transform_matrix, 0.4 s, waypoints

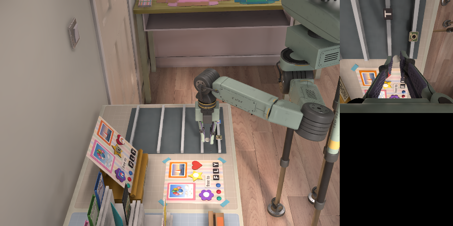R 605 41 61, -1 -1 -100, -93 37 0, 17. Base. Camera 1050 1100 1031, -22 -77 -60, -95 32 -6
matrix: -0.370 -0.929 -0.007 0.605 -0.929 0.370 -0.007 0.041 0.009 0.004 -1.000 0.061; gripper: 0.017
base: 0.000 0.000 0.000

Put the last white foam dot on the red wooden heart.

matrix: -0.370 -0.929 -0.001 0.662 -0.929 0.370 -0.002 0.097 0.002 0.000 -1.000 0.047; gripper: 0.014
